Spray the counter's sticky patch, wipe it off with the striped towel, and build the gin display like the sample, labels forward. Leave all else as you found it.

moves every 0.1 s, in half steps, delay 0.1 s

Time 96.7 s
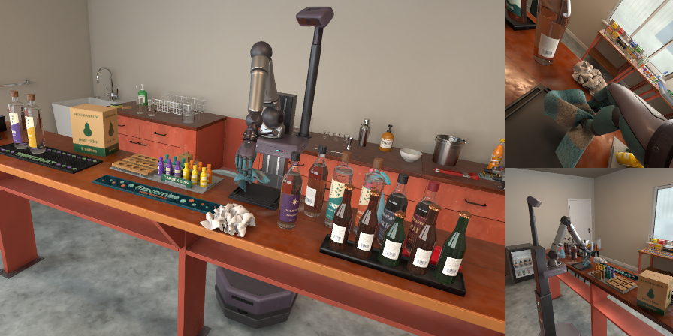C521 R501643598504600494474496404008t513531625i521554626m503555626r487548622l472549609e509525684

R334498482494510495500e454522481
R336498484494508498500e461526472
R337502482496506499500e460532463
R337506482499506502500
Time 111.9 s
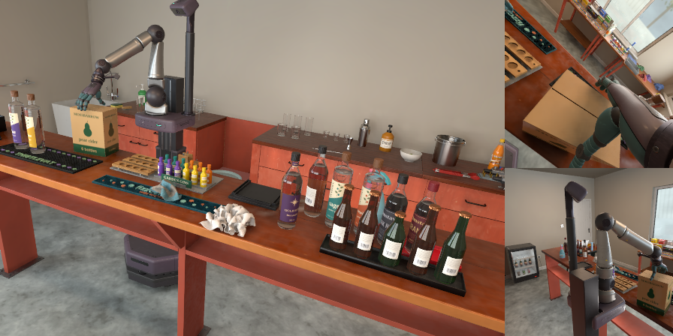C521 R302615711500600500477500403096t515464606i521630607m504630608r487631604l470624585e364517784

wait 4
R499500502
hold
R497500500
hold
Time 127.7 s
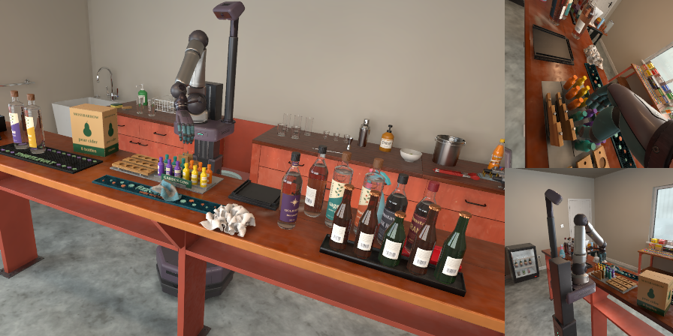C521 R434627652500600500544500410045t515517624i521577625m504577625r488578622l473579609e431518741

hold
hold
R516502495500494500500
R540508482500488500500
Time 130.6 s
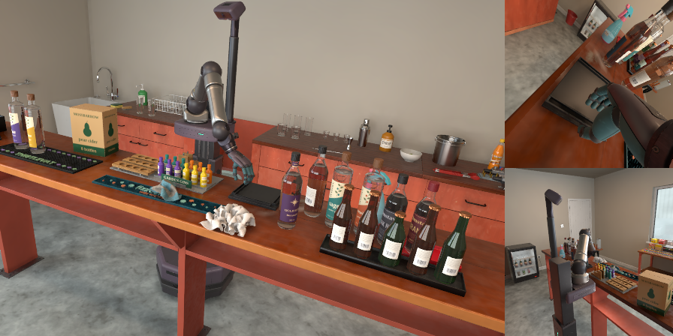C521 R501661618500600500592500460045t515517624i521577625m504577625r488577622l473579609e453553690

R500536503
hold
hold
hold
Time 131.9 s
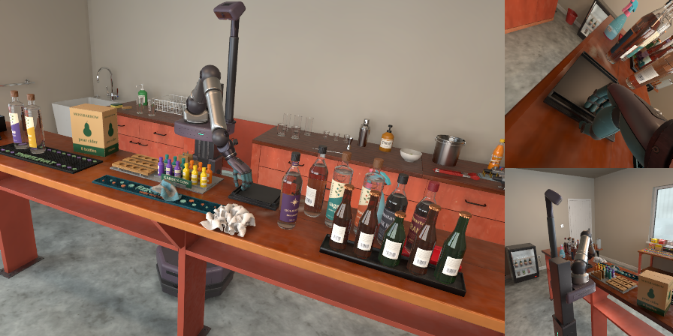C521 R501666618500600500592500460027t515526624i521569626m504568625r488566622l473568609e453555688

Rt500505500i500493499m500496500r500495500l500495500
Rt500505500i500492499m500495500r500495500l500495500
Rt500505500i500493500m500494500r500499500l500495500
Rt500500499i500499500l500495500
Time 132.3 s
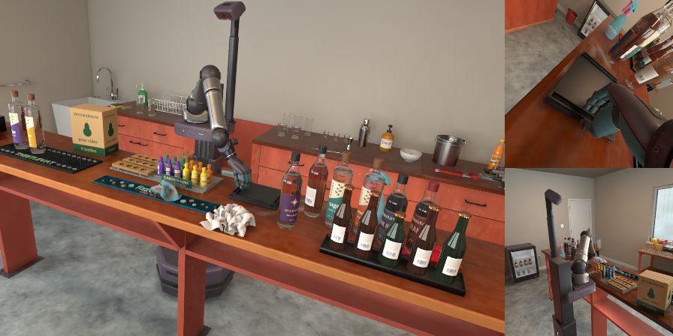C521 R501666618500600500592500460017t515530625i521562626m504563625r488562622l473562609e453555688

Rt500506498i500497498m500499499r500498499l500497500
R496500505t501517494i500491496m500497497r500497499
Rt503526491i500486495m500494497r500496499
Rt503528489i499484495m500493497
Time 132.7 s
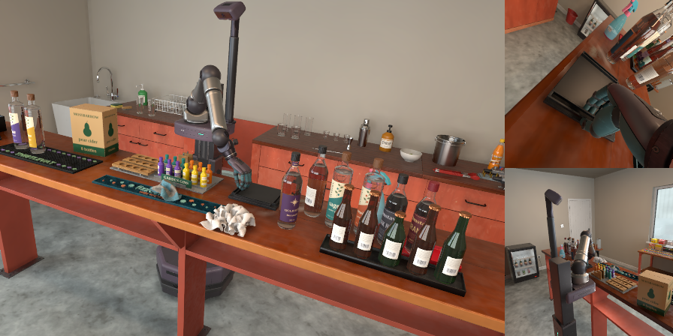C521 R501666618500600500592500460014t515533624i521561625m504562625r488562622l473558609e453555688

R497498500r500495498
R498498496t503526490i499484494m501492497
R496498492500500500500
R495498489
R495498486
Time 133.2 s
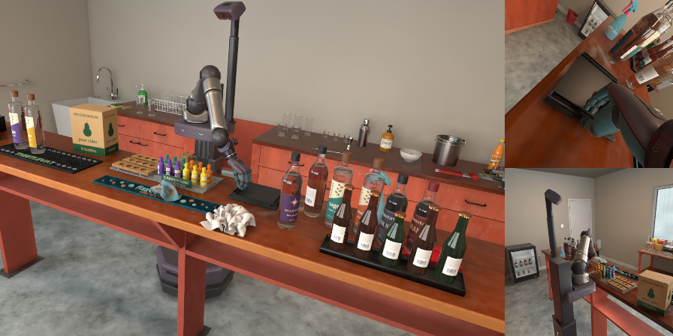C521 R501666617500600500592500461013t516533624i521561625m505561625r487561621l473558609e453556688

R495498484
hold
hold
hold
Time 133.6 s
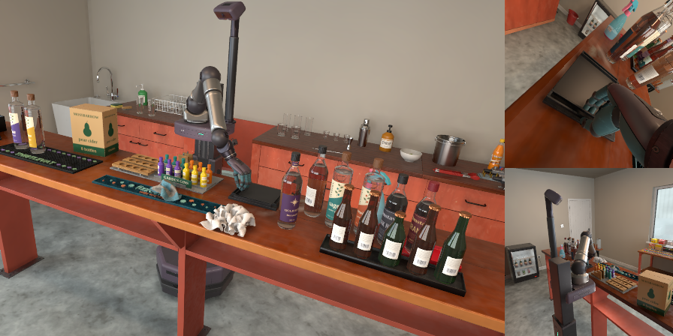C521 R501666616500600501592500461013t516532624i521560625m505561625r487561621l473558609e453557687

hold
hold
hold
R505498489
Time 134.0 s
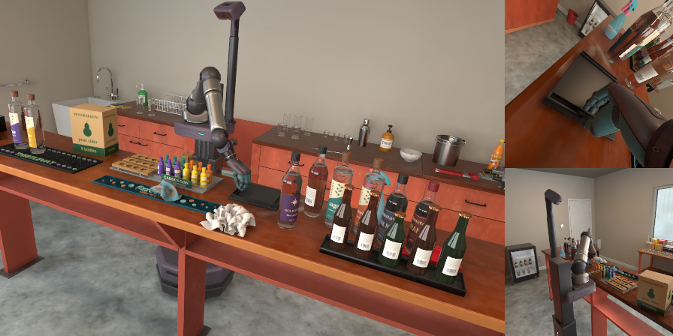C521 R501666615500600500592500461013t515532624i521560625m505561625r487562621l473558609e453557687

R514498481
R525498469498504499500e528528493
R532498459498504499500
R539498454498504499500t502530488i499489496m500496498r501498500
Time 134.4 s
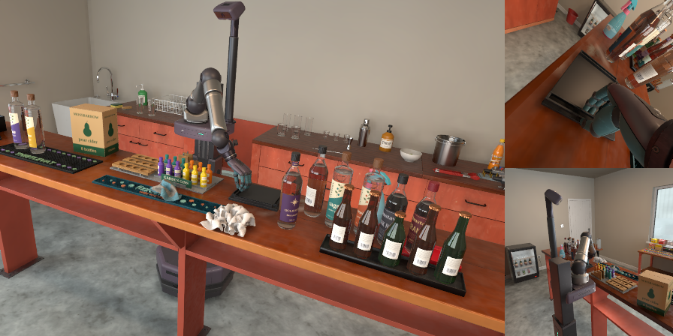C521 R502666613500600501592501460014t516530625i521558624m505559624r487560621l473558609e456561686

R542498454
R542498454498504499500
R540498455i499491496r500496499
R538498461498504499500
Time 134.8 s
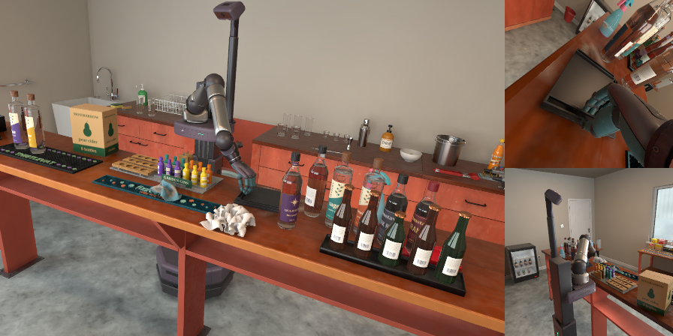C521 R508666605499600501591501459014t514529625i521557625m505560624r488561622l473558609e460567684

R532498466t504531488
R524498478i499492497
R517498487
hold
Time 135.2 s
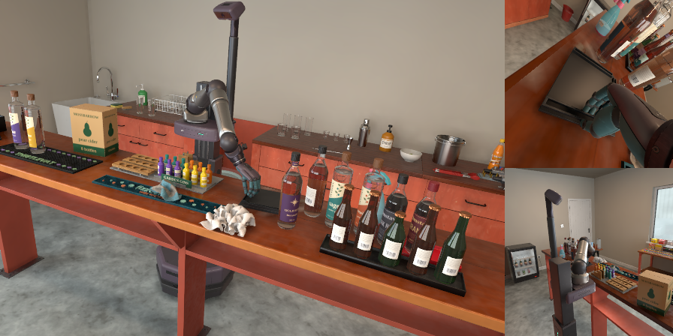C521 R512666600499600501591501458014t514529625i521556624m505560624r488562622l473558609e462572683

Rt505532488
hold
hold
R488498506500502497500t506531487r501494498
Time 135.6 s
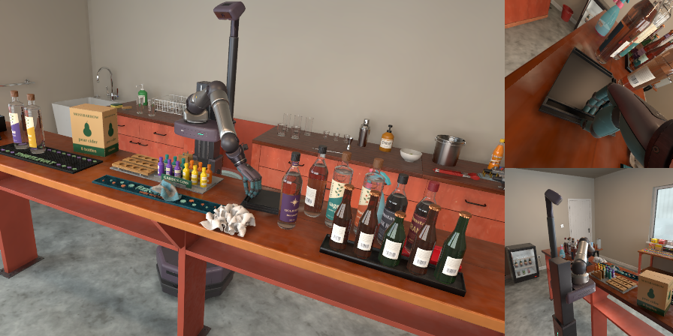C521 R512666600499600500591501458014t513530625i520557624m505560625r488563622l473558609e462572683

R472498511500504497500
R454500516
R440500518500506500500t506528489i500488496m500492497r500491497
R429500519t506525490i500485495m500490496
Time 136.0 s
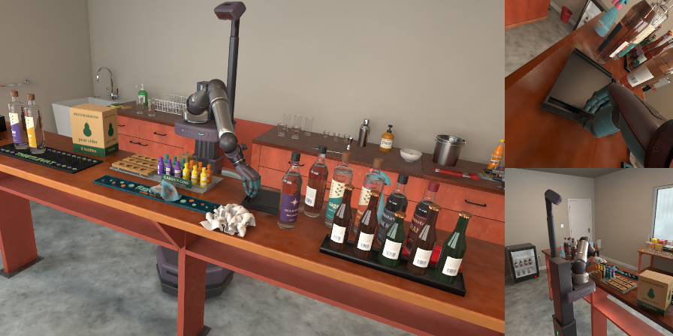C521 R510666601501600500591499458014t514534623i521561625m505564626r488566623l473558609e459568683

R426500520500506503500e472468507
R426500520500506503500e474470505
R429500519502508501500e474472505
R429500519e469474505
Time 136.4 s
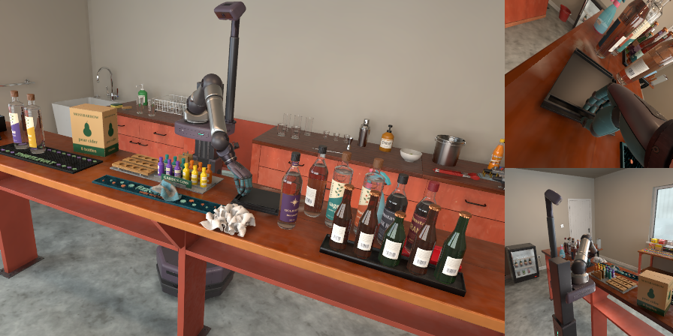C521 R500665604501600499590499456014t515534624i522561626m505564625r487566623l473558609e453563684

R429500519502506501500e469476505
R426500520500506503500e469476505
R429500519500506503500e469478505
R433500517500506503500e472482504
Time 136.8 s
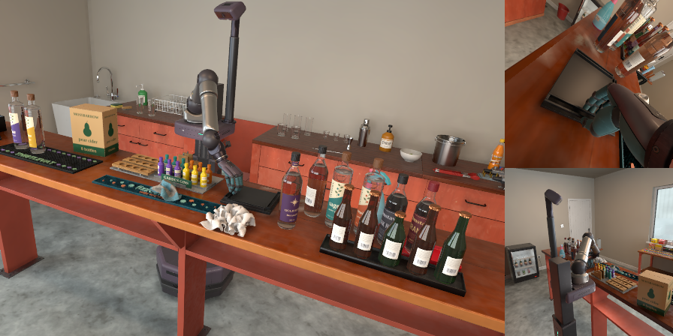C521 R490665606501600500589499454014t515534624i522561626m505564625r487565623l473558609e448559684

R441500516502506501500e475486504
R457500511
hold
hold
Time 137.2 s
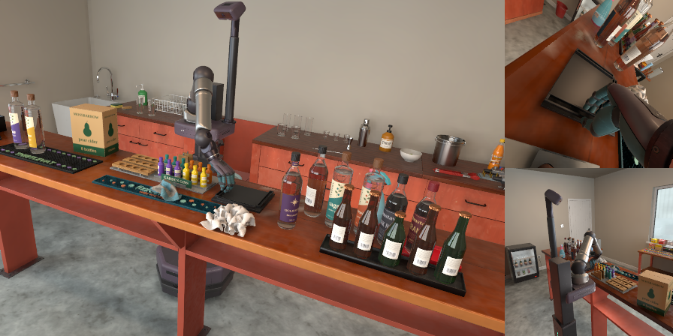C521 R482665608501600500588499452014t515534624i522561626m505564625r487565623l473558609e444557685

hold
hold
hold
R493500500
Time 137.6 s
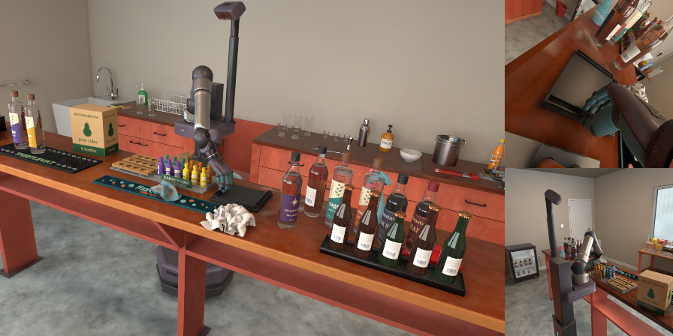C521 R481666609501600500588499452014t515533624i522561625m505563625r487564622l473558609e444557685

R492500497499504502500
R490500493
R491500488
R488500486500504500500
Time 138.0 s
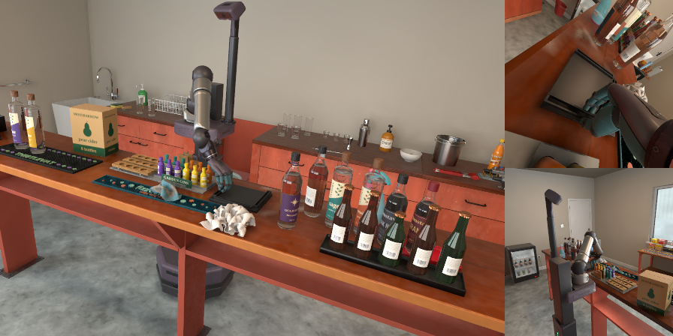C521 R481666608500600500587500451014t515532624i522560625m505562625r488564622l473558609e444557685

R489500485500506500500
R487500483
R487500481499506502500
R485500479t505528488i498488495m499493497r501492497
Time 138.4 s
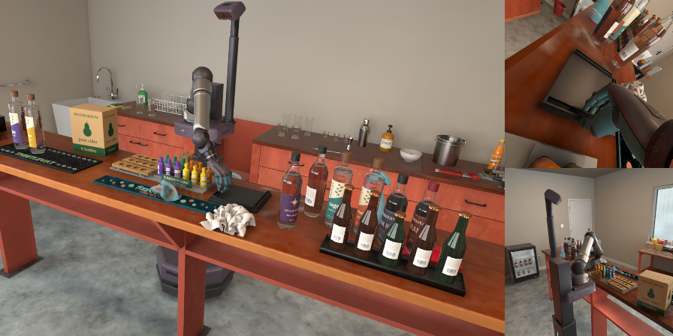C521 R480666606501600501587500450014t515531624i522559625m505562625r488564622l473558609e444558684

R485500479499506502500
R485500479
R485500479
R485500479497506500500i500490496r500493497
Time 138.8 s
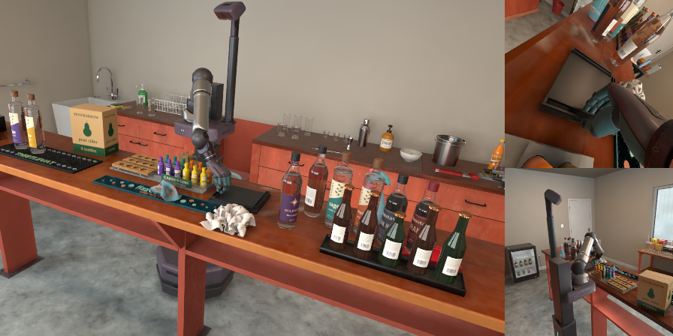C521 R479666604501600501586500450014t515531624i521558625m504562625r488564622l473558609e444560683

R485500479
R499498502500500500500
hold
Rr500493498
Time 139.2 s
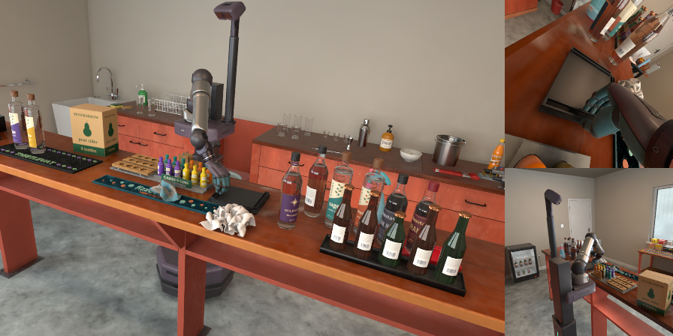C521 R479666603500600501587500450014t514531624i521559625m503562625r488565622l473558609e444560683

hold
hold
hold
R511500513
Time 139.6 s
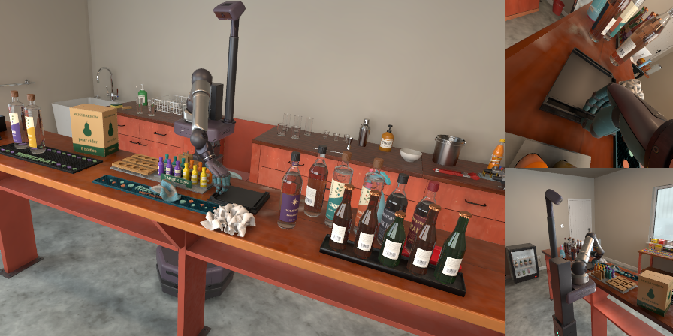C521 R479666603500600501587500450014t514532624i521559625m503562625r488564622l473558609e444560683

R522500521500500500500
R535500530500498500500
R546498539t508528489i499489496
R554498545500496500500
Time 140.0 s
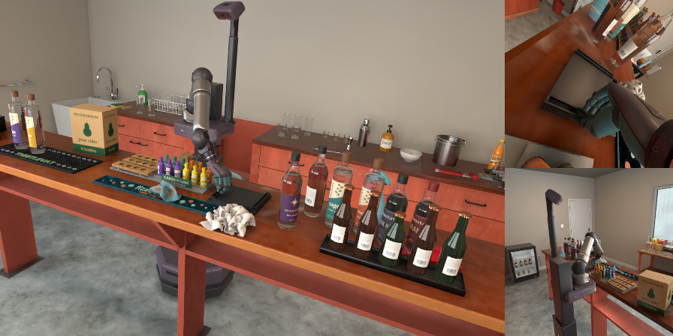C521 R482666606500600500587500450014t515531624i521559625m503561625r488563621l473558609e445558684

R554500547
R556500546500496500500
R556500546501496498500
R554500545501496498500
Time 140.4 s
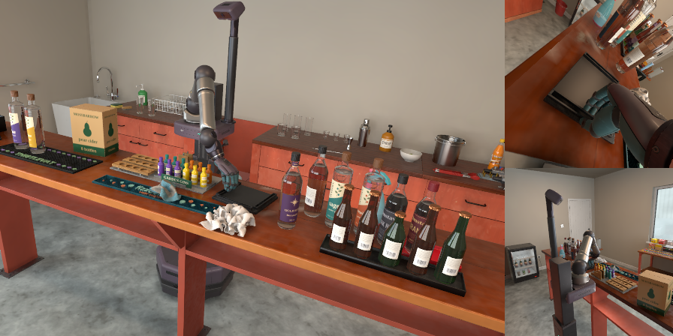C521 R489666612499600500588500452013t517531624i521560625m503560624r488559620l473558609e448555687

R556500546501494498500t504529488i500487495r500500501e524490515
R551500542e523492512
R546500539t502528488m501497499e522494511
R531500528t501528489r500499500e512498507
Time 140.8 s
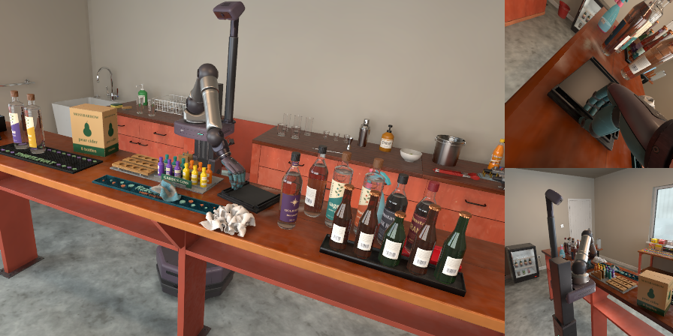C521 R496666617499600500588500453013t519532624i521561625m503559624r488559621l473558609e451553689

Re508500503
hold
Rt499527489i499485495r500499500
hold
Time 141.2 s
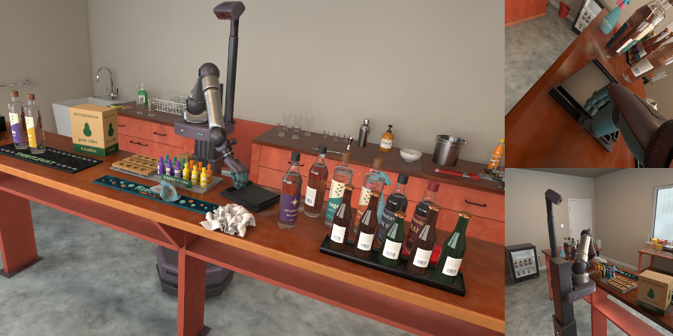C521 R498666619500600500588500453012t520533624i520561625m504559624r488558621l473558609e452553690

hold
R497498500500500500500t497527489r500499500
hold
hold
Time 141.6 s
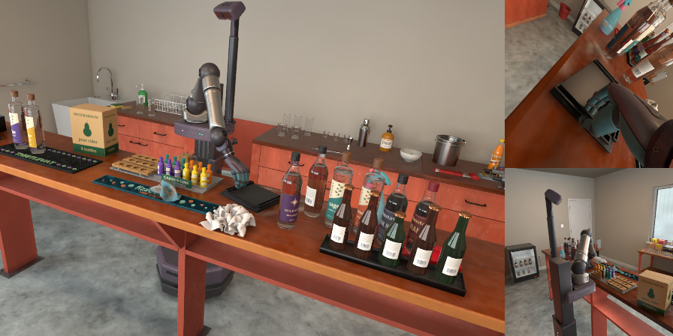C521 R498666619500600500588500453012t520534624i519562626m504560624r488557621l473558609e452553690

Rt496525490i501483494r500499500
hold
Rt495525490
hold
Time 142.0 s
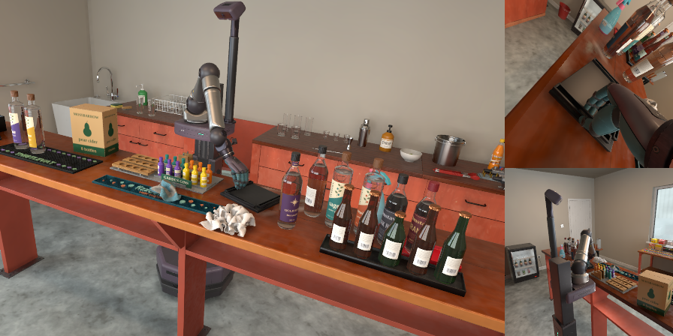C521 R498666618500600500588500453013t519533624i521562626m504560624r488556621l473558609e451553689

Rt496523491i500484494r500498499
R502498507500498500500t497511497i500493498m500498500r500499500
R506498509t500499500i500501500m500501500r500501500
R507498510500496500500t500498500i500503500m500503500r500503500l500503500
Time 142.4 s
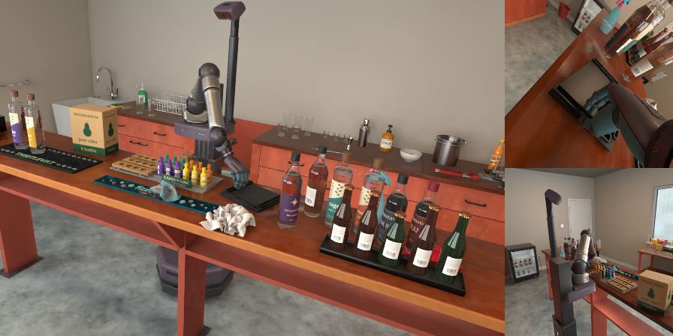C521 R498665618500600500588500453014t519532624i521563626m504560625r488556621l473558609e451553689

Rt500496500i500505500m500505500r500505500l500505500
Rt499487499i500512499m500513500r500516500l500516500
Rt498484500i500513500m500514501r500514501l499514501
Rt497488500i500509500r500512501l500512500
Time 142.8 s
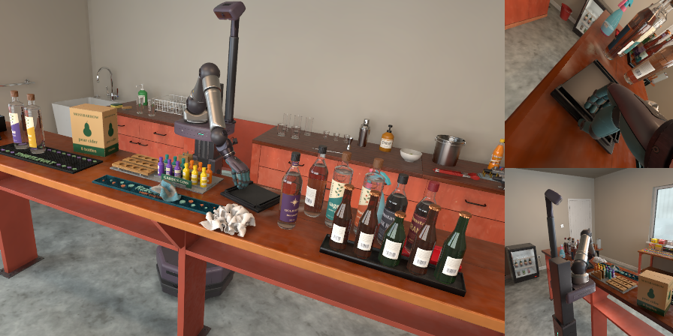C521 R499666619500600500589500455036t518521624i521574625m504572625r488569621l472571610e452553690

Rt498495500r499508500l500508499
Rt498500500
hold
R498492503r500501500l500501500
